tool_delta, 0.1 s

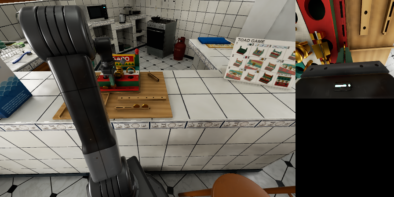R -218 421 611, 0 100 0, 2 0 -100, 4. Base. Head -32 42. Camera 506, 0 67 74, 100 0 0

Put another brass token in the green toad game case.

R501501505500500500496 B500500500
